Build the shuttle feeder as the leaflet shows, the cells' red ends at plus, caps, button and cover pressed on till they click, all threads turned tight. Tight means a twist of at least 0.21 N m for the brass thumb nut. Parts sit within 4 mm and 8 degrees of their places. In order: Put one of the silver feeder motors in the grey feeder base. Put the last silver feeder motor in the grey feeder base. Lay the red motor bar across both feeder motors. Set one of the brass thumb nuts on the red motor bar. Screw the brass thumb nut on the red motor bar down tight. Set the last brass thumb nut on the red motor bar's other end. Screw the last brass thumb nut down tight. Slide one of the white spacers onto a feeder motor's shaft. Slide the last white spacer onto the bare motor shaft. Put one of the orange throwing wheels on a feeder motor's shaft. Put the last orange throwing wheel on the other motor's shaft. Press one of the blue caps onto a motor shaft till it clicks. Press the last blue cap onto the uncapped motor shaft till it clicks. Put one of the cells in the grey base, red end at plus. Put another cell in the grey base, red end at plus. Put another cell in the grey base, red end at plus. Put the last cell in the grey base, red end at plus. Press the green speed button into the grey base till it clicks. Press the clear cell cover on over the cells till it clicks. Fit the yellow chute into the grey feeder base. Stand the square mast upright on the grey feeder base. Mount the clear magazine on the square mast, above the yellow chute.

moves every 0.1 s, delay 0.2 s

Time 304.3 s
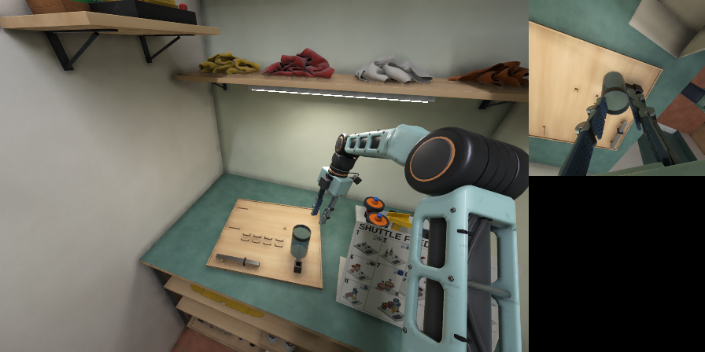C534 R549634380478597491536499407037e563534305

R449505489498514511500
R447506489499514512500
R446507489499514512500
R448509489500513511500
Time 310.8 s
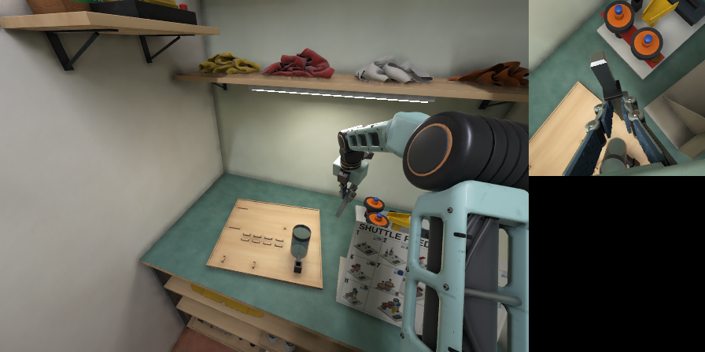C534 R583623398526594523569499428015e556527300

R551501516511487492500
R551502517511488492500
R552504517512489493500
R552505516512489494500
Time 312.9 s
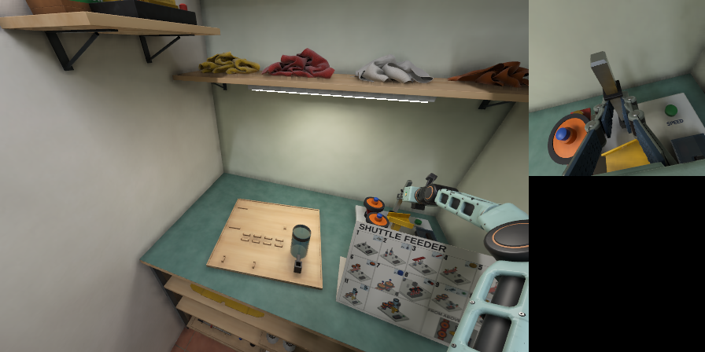C534 R660647421526565572594500467015e608570296

R500507500
R500505500
R500504500
hold
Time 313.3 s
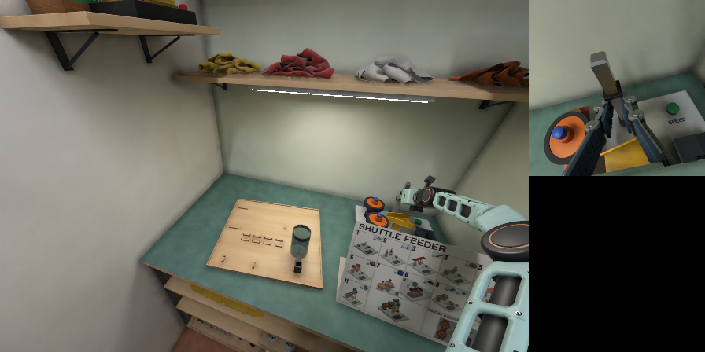C534 R659650421526565572594500467015e608572296

hold
hold
R499505500
R499510500
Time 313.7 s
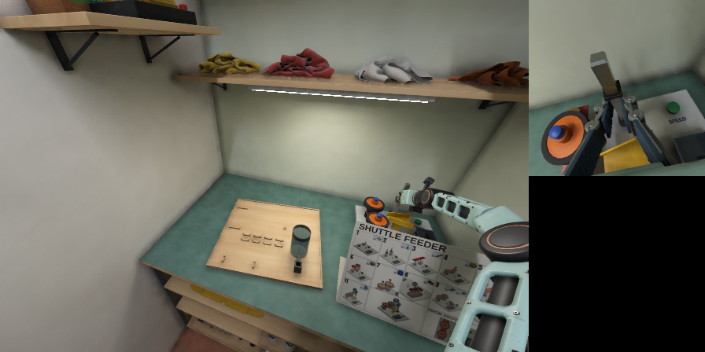C534 R659651421526565572594500467015e608573297

R499514500
R500514500500500500500
R500511500
R500507500500500500527
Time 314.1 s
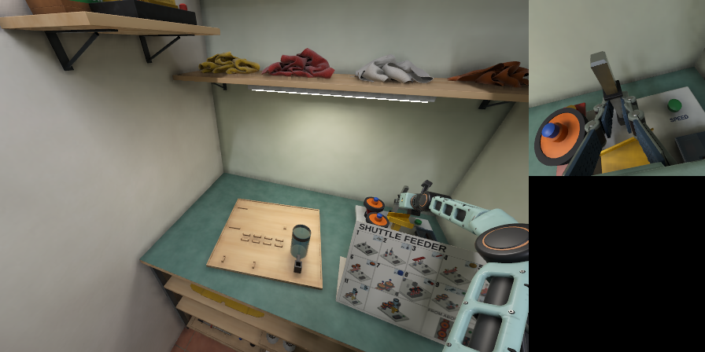C534 R659656421526565572594500467015e608575297

hold
hold
hold
hold
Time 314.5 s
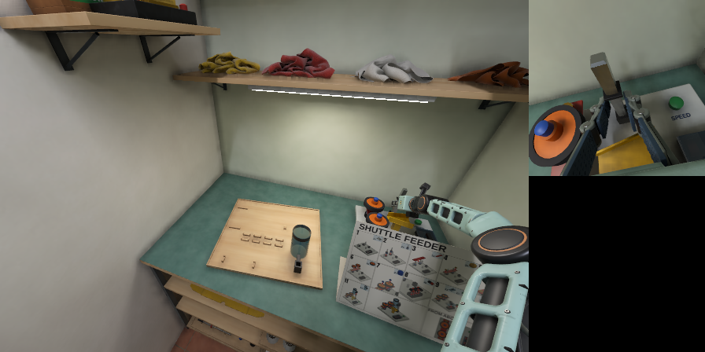C534 R659658421526565572594499466033e608577298

hold
hold
hold
hold
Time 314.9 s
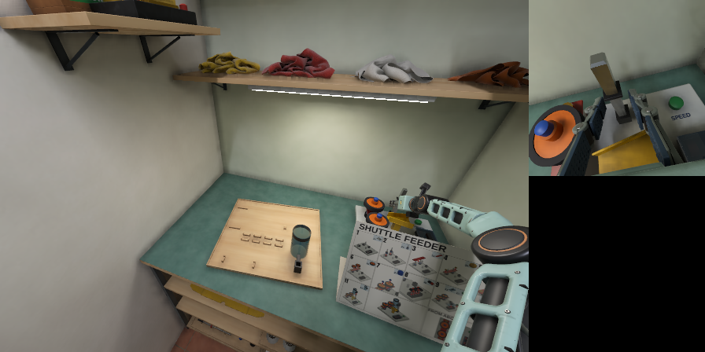C534 R659658421526565572594500466042e608577298

R500491500
R500480500
R500470500
R499466499e500482493
R499460499e500480491
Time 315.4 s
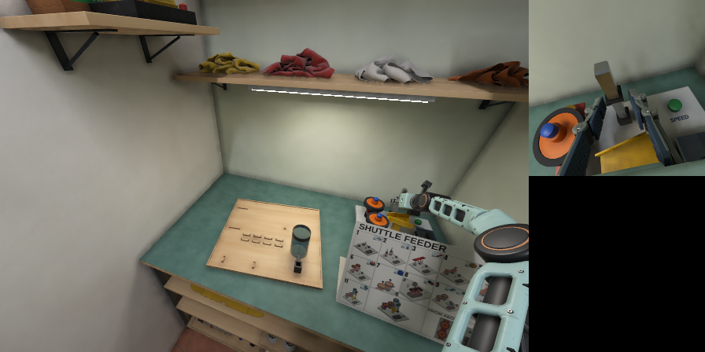C534 R659654421526564572594499466042e608574297

R498459496
R490464489
R480472480499499500500
R471480472494499502500
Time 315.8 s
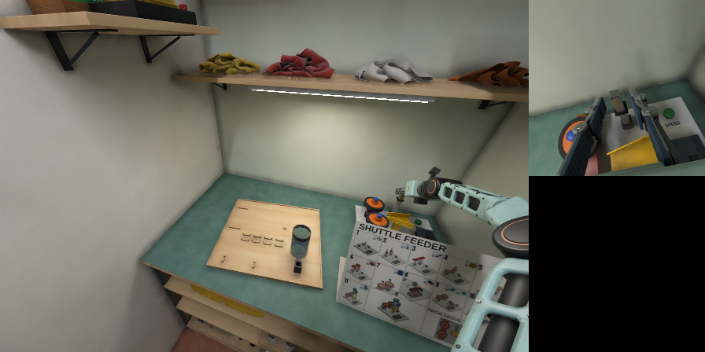C534 R659637420526564572594499466042e607565294

R463486468489498504503
R457491467486497505500
R454493468483496506511
R454496472482496506500
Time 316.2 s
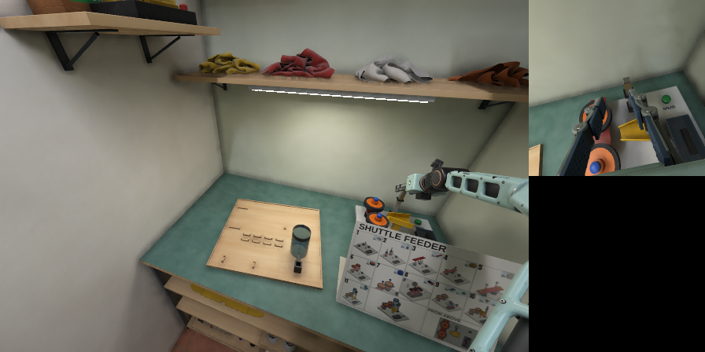C534 R647628409524570567595499468043e602546286

R455498475482495506513
R455499477481495505500
R455499479481496505514e488496509
R456500482481496505500
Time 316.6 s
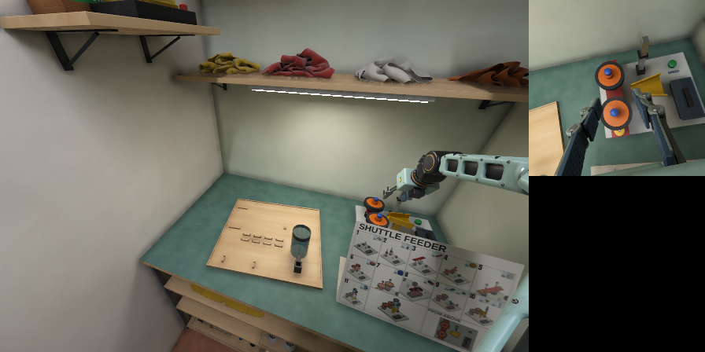C534 R627625397514586549596499473060e594536283

R458501482481496505513
R457501484481496504500
R455502485481496504511
R455503487481496504500
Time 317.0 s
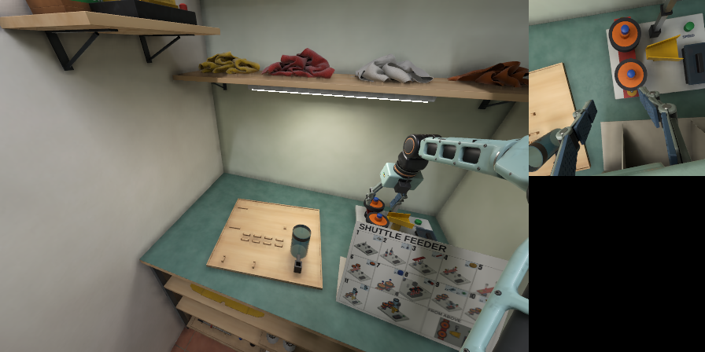C534 R609625388506597524598499479079e589534287

R457503488481496503506
R455503490481496503500
R452503491481495503500
R451505492481495502500
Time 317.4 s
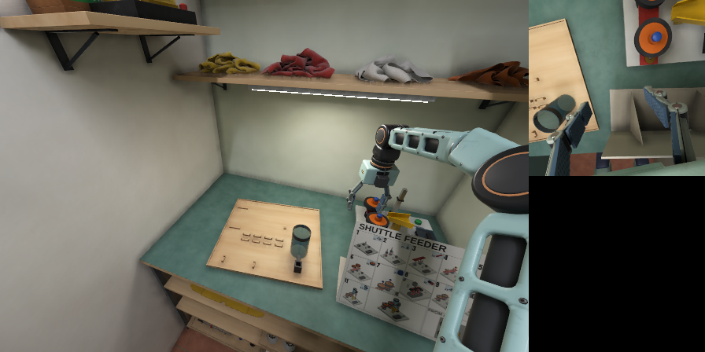C534 R592625383501600501599499484092e582538298

R450506492481496502500
R447508495482496501500e471535535
R448510497483497501500
R448514500485497501500
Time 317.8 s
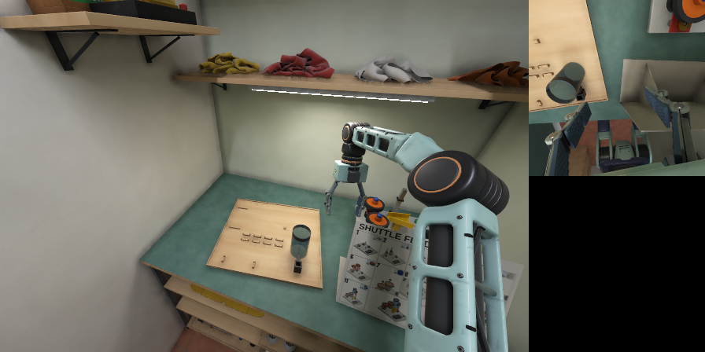C534 R568627379498595469600500492094e571548313

R450519503487497501500
R456526504492498500500
R468531505
R483527504
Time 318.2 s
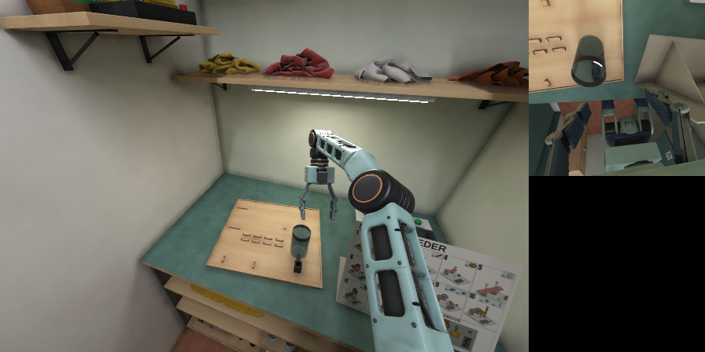C534 R546632379499586449600500497094e554567327

R493520503
R498510501
hold
hold
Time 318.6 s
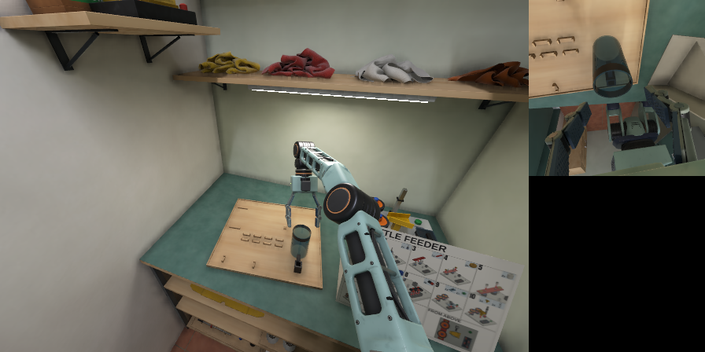C534 R537644380499584446600499498094e547577331

R501500501
hold
hold
R500508500
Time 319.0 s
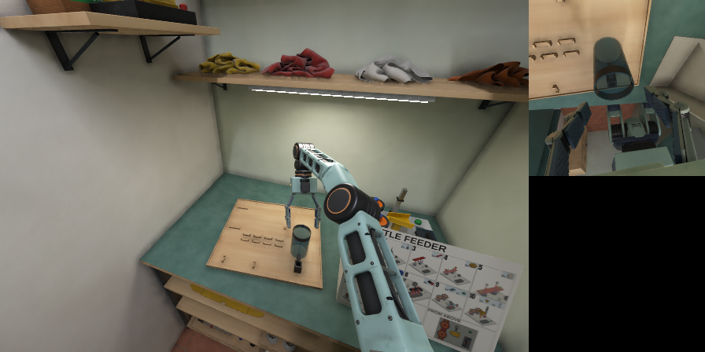C534 R537645380499585447600499497094e547577331

R499516500
R500521500
R500522500
R500517500
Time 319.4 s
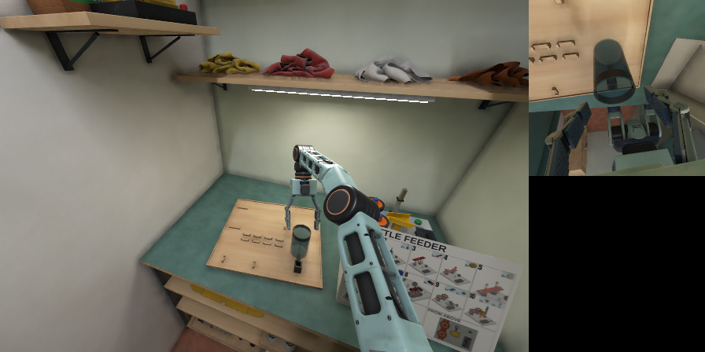C534 R536648380499585447600499497094e547578331

R499510500
R499504501
R500501500
hold
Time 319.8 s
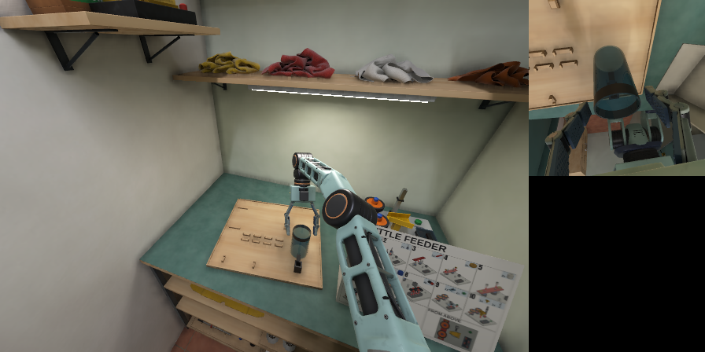C534 R536655380499585447600499497094e547582331

hold
hold
R500500501500500500460
R500500500500500500460
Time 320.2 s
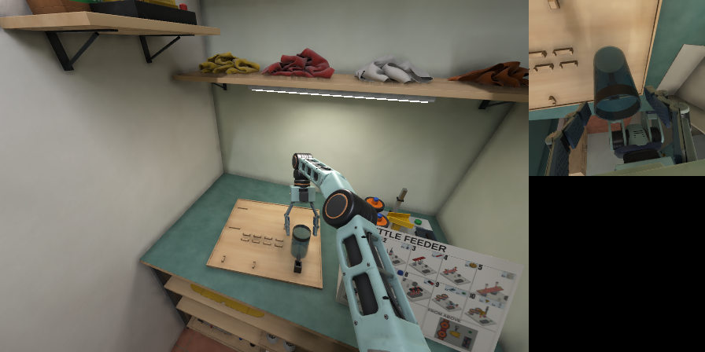C534 R536656380499585447600499497094e548582332

R500500500500500500460
R500500500500500500460
R500500500500500500460
R500500500500500500490
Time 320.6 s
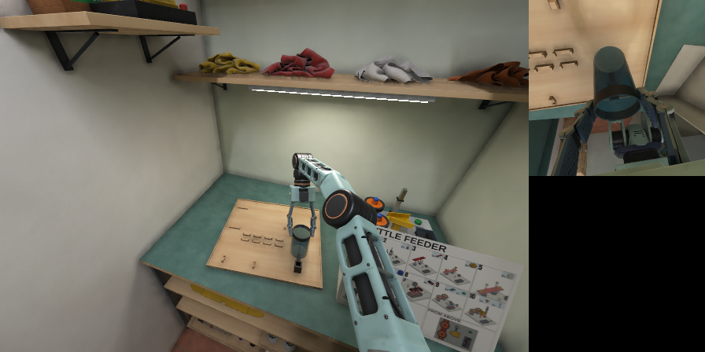C534 R536656381499585447600499497071e547582332

R500500500500500500490
R500500500500500500490
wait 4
R500492500
R500482499
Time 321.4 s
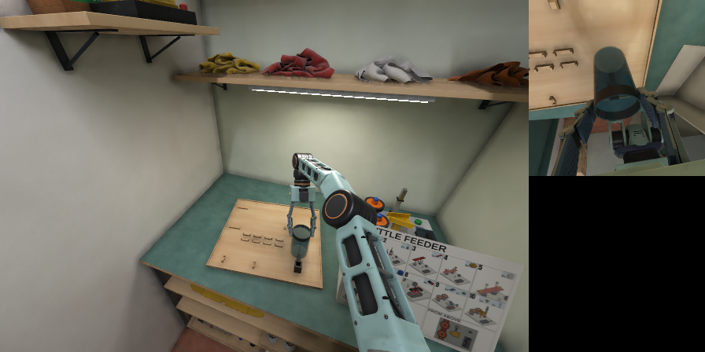C534 R536656380499585447600499497071e547582332

R500469498
R501461497
R501454494
R501452490
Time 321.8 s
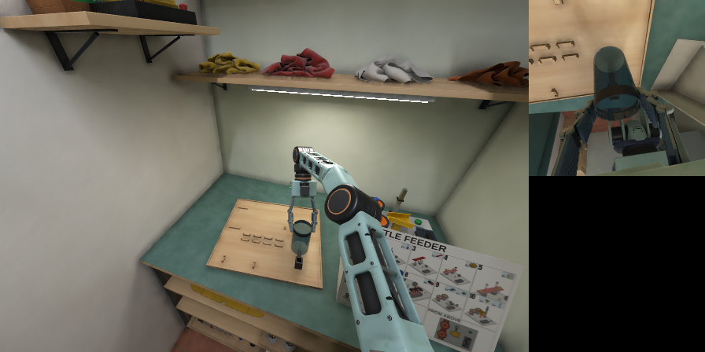C534 R537646380499585447600499497071e548577331

R501452484e513465487
R500455479
R495462472
R488468466
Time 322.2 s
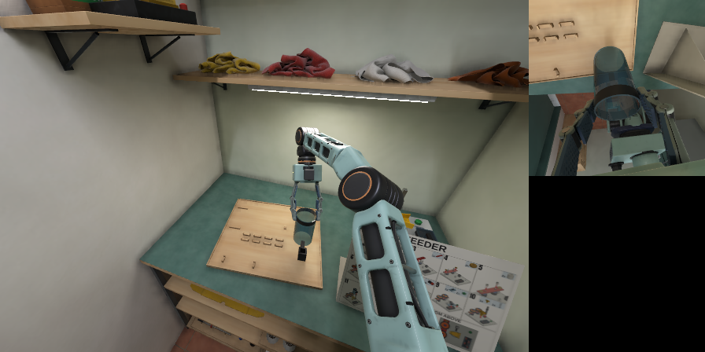C534 R537626375499585448600499498071e551563326

R477479466
R467488470
R462497481
R461502490
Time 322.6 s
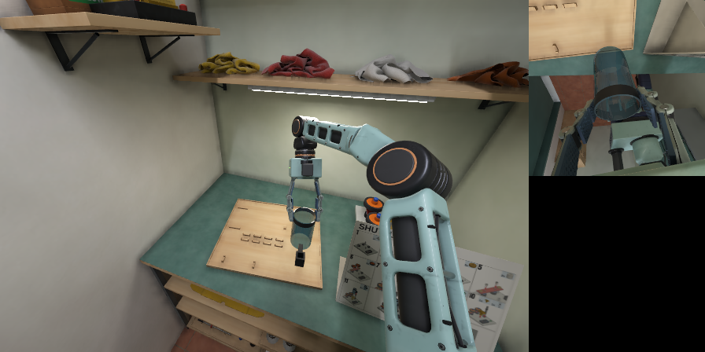C534 R530614361500585448600499497071e556544316

R472506498499500501500
R484507501
R493505501
hold
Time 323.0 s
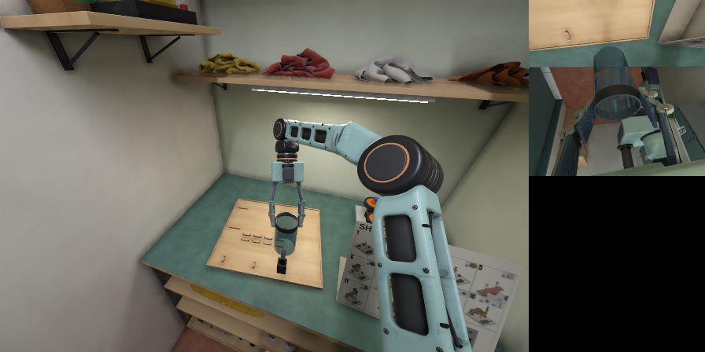C534 R516615357500585447600499498071e551541314

hold
hold
R500500500
R498501499501502500500
R494503497502506500500
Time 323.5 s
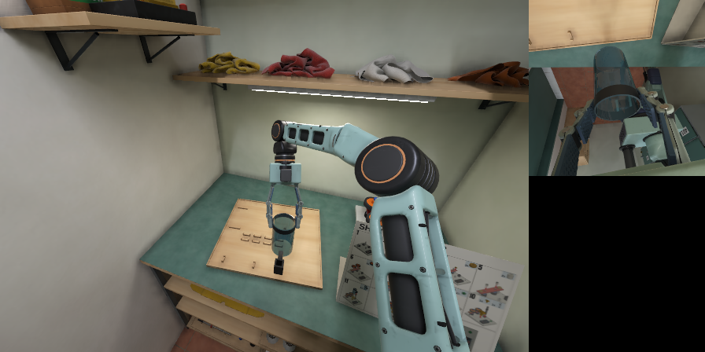C534 R515616357499585447600500497071e550542315

R491504495504510500500e498484488
R490506495506514499500e493476481
R490506495507518499500e491472476
R492505495508523498500e488469471
